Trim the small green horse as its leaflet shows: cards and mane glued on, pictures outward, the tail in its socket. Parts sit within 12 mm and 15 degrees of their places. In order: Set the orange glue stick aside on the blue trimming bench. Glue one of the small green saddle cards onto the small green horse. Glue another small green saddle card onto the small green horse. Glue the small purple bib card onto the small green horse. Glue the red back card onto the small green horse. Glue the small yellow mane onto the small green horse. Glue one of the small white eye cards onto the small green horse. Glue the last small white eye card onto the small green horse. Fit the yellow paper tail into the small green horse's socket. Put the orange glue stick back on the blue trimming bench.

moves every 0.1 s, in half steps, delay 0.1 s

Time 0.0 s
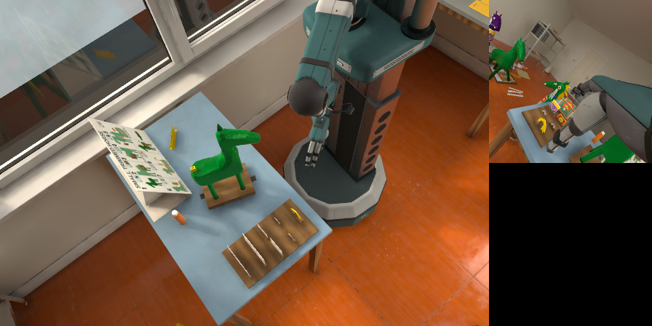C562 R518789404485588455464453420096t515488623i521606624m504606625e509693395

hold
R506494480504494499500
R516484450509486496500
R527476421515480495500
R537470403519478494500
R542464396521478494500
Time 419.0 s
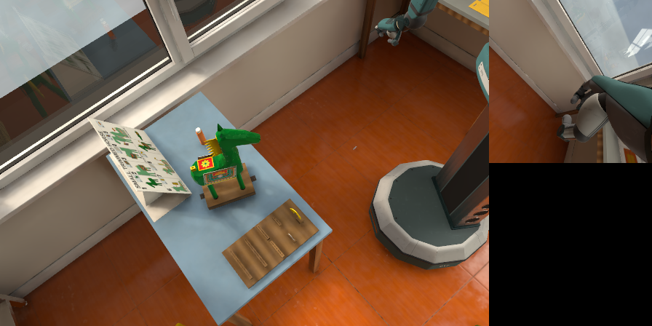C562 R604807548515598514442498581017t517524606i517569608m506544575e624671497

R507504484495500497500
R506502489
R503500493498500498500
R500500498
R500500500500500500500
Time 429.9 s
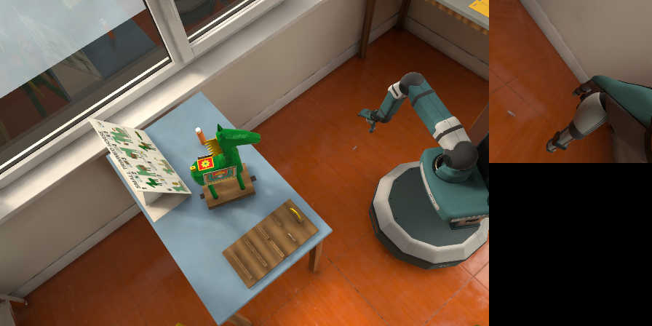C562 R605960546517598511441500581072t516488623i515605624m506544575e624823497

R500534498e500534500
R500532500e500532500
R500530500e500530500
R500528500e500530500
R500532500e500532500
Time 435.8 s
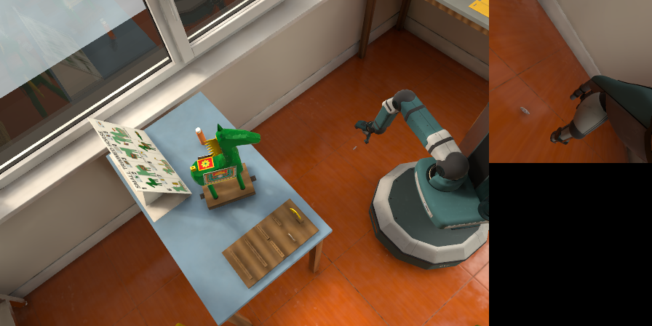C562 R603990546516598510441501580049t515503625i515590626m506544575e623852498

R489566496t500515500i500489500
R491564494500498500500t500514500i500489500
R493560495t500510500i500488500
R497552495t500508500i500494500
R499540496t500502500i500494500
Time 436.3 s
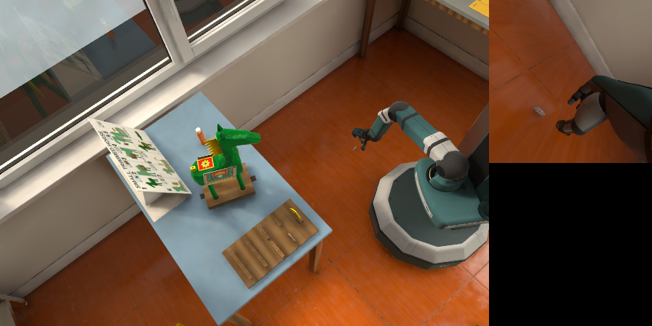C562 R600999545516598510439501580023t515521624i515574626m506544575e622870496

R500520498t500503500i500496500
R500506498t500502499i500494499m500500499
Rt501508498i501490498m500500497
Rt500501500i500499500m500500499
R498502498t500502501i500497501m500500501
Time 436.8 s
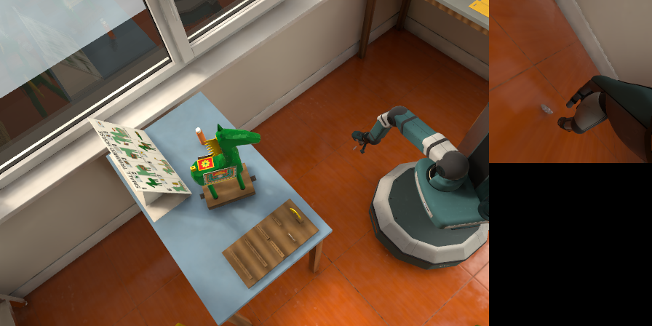C562 R600999544516598511439501580012t515527624i515565625m506544573e622876495

R488516492498500502500t500501501
R478532484t500503500i500498500
R480538484498500502500t500505499i500495498
R486534491498500502500t500502500i500500499
R491526496500500502500
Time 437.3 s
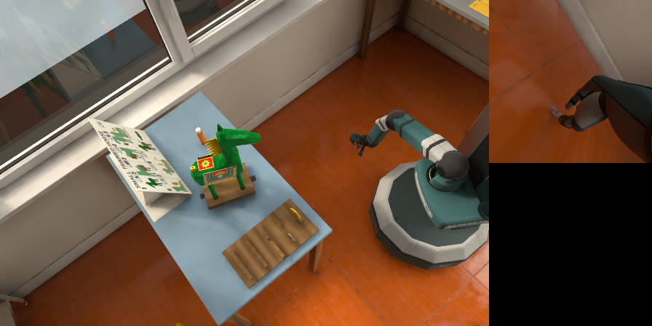C562 R596999542514599509439501579007t515531624i516561625m506544574e620882492

R495518497
R500510498
hold
hold
hold
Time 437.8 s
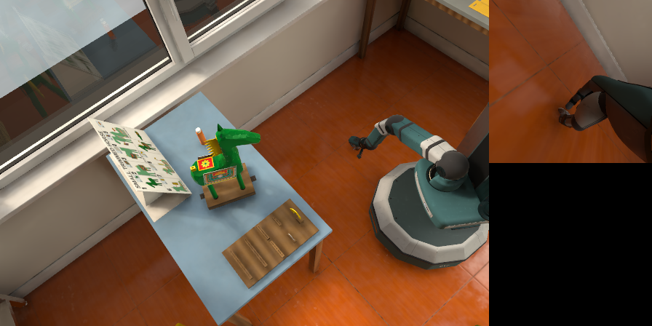C562 R595999541513599510439500579006t515531624i516562625m506544574e621887490

Rt500505500i500497501
hold
Rt500505500i500496500
Rt500505500i501494500
Rt500504500i501494500
Rt500504500i501494500
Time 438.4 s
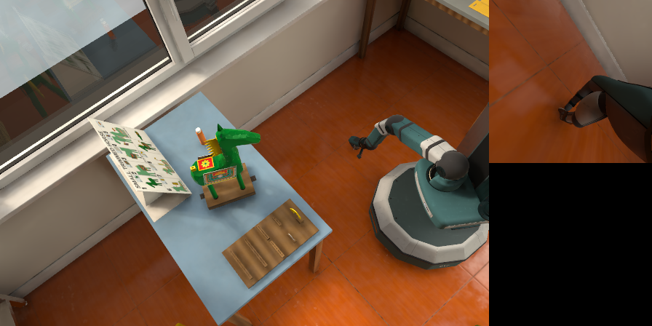C562 R595999541513599510439500579000t516538625i516557626m506544574e621887490

Rt499505500i500495499
Rt500504499i501495499
Rt500507497i501492497m500500497
Rt501510496i502488496
Rm500500497
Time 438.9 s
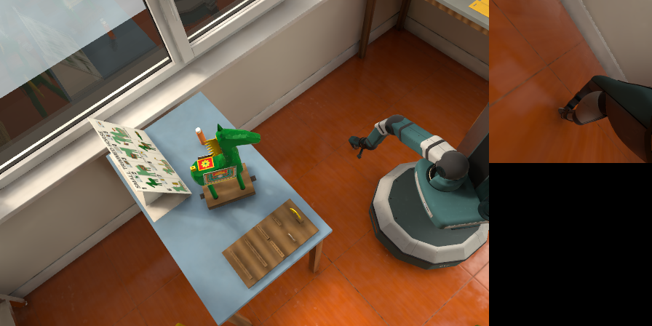C562 R595999541513599510439500579000t515541624i517552626m506544573e621887490

Rt501511496m500500497
Rm500500497
Rm500500497
hold
R500494500m500500497
R500484500
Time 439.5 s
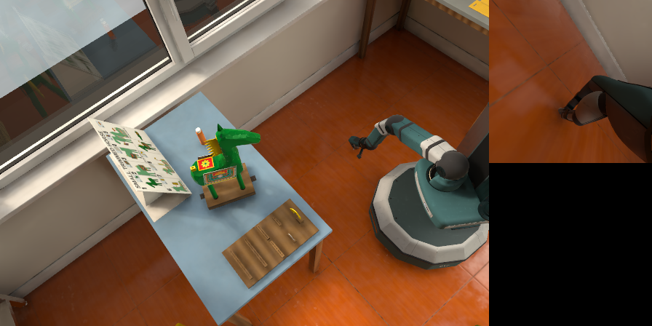C562 R595999541513599510439500579000t515541624i516552626m506544568e621887490

R498472500
R498462500m500500497
R500452500
R500446502
R500444500t502511497m500501499
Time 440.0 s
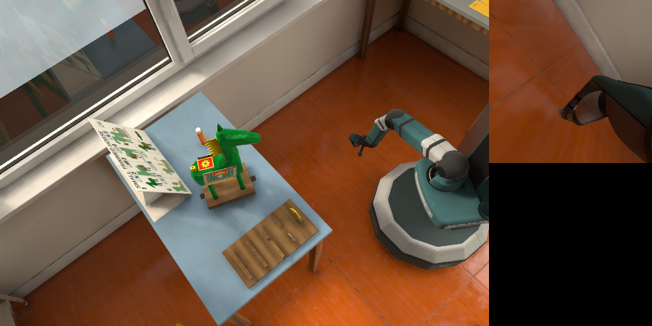C562 R595999541513599510439500579000t515541624i516552626m506544564e619877493

R500446500
R500460500
R502482500
hold
R500500500
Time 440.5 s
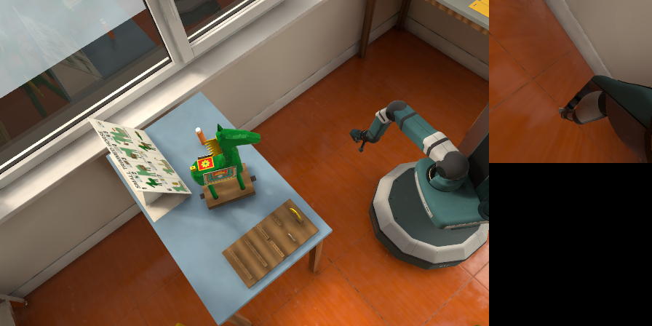C562 R595999541513599510439500579000t515541625i516552626m506545563e618865495

hold
R504498511502504502500
R516496529507508507500
R528494549514514509500
R540490565519518512500
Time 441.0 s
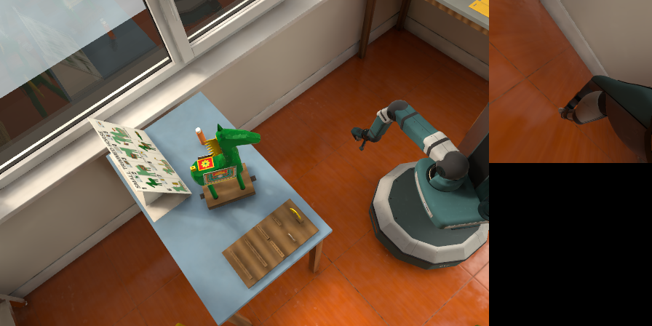C562 R597999546511599513443495582000t515541625i516552626m506545563e620866496

R552486575523520514500
R564482583528524517500
R574480583530524516500
R581476577530524516500
R581474567528522515500
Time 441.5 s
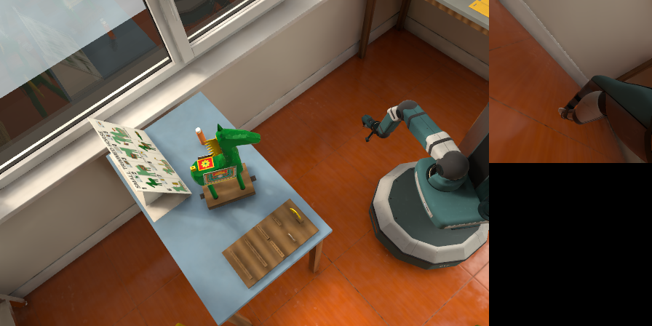C562 R611998565502595532461471587000t515541625i516552626m506545563e632872499

R577474558527520513500
R571478547524516509500
R558480535520514508500
R539486521513508505500
R520494508
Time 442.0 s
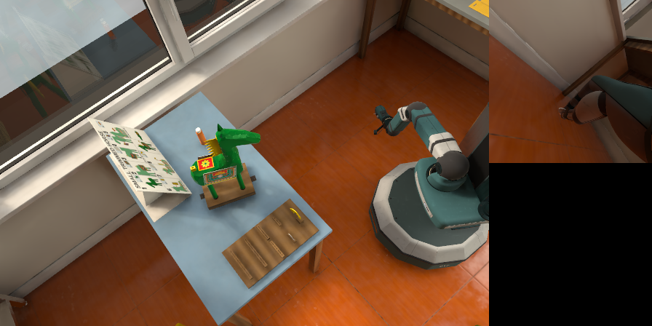C562 R631991581499585553482448583000t515541625i516552626m506545563e643878500

R507500503
R502500502500500500500
hold
hold
hold
R500508500e500508502
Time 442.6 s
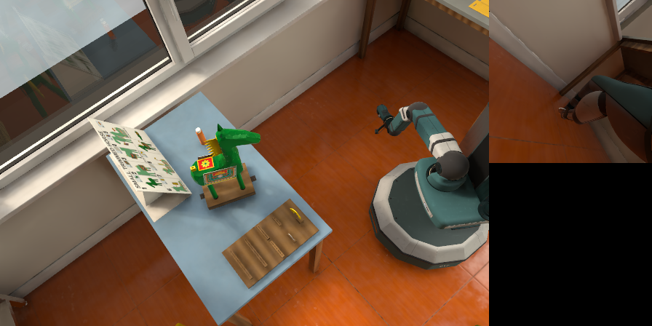C562 R632991582500584554482446583000t515541625i516552626m506545563e645879500

R500522500e500522502
R500536500e500536500
R500546500e500548498
R500552500e500552498
R500548500e500548498
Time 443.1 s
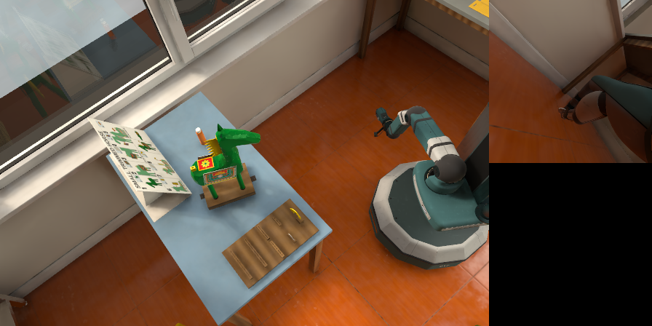C562 R632999582500584554482446583000t515541625i516552626m506545563e645886500

R500542500e500542500
R500540500e500540500
R500540500e500538500
R500542498e500540500
R500538500e500536502
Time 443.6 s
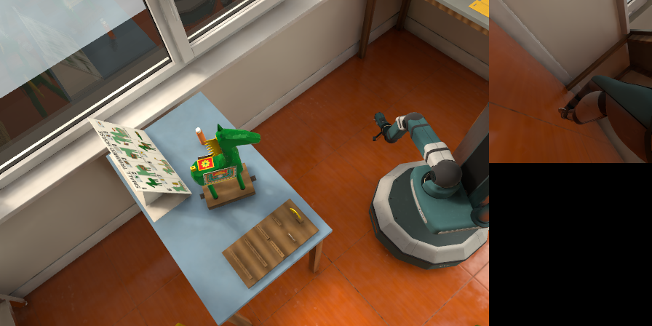C562 R632999582500584554482446583000t515541625i516552626m506545563e645899500

R500526500e499524504
hold
hold
hold
hold
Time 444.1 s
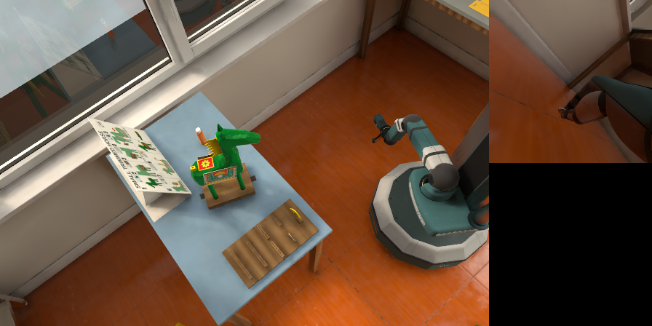C562 R632999582500584554482446583000t515541625i516552626m506545563e645904500

hold
R502514500
R502528502
R500530500500500502500
R500522500
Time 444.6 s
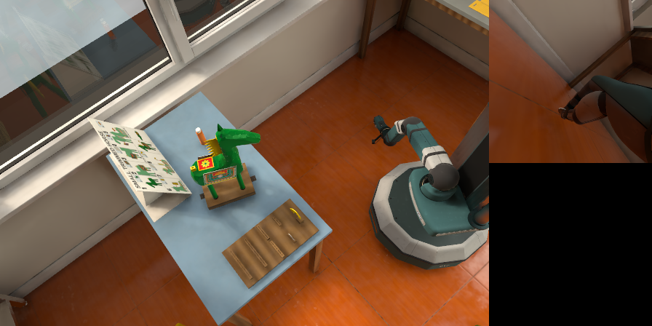C562 R633999582500584554482446583000t515541625i516552626m506545563e645907499

R500518500
R502514500
R500508498500500500500
R500502500
hold
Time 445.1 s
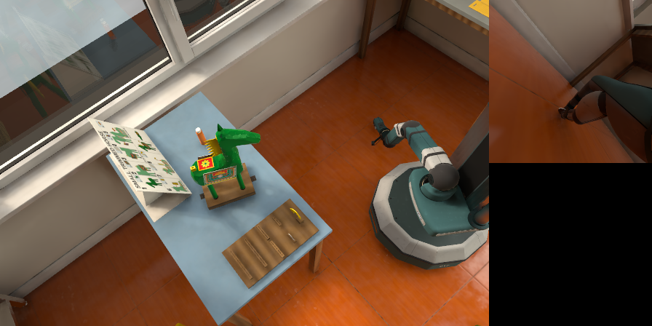C562 R632999582499584555483446583000t515541625i516552626m506545563e645913497

hold
hold
R500500500t502505498i501495498
R500498500t500501500i500499500
R500496500t500498500i500502500
R502494498t500496500i500504500
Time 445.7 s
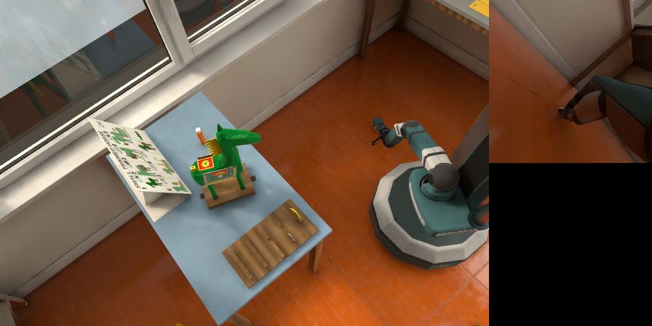C562 R633999582499584554483446583000t515541625i516553626m506545563e645912497

R501496496t500491499i499509499m500500502
R503498493t500491499i499509499m500500504
R504498489t500495500i499506500m500499504
R503496487i500501500m500499507
R503492487i500499500m500500504
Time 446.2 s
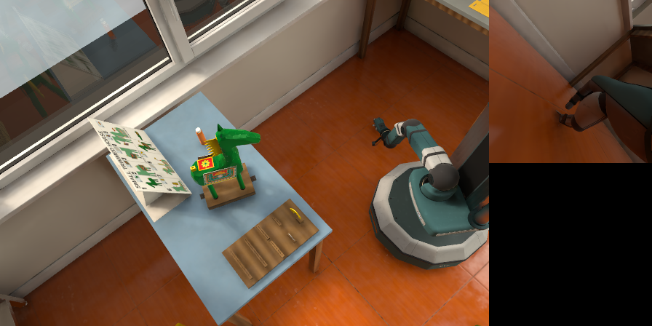C562 R633999580500584555483446583007t515532624i516563625m506544567e645911498

R505486485m500501504
R503470487500500500500m500500502
R504454489m500500502
R504436489m500500502
R503432487m500500502
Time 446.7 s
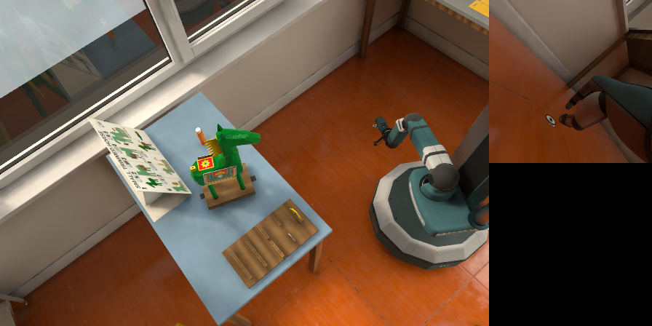C562 R634999576500584555483446583006t515532624i516561625m506544572e645902501

R502456491
R502486498
hold
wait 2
Rt500496501i499506502
Rt499482503i498521503
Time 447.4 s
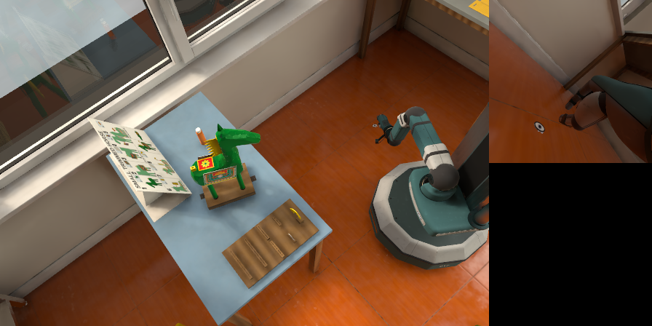C562 R635999574500584554483446583006t515532625i516562625m507544574e645891503

Rt500468501i499533500
Rt501463498i500536496
Rt500472496i501525496
hold
hold
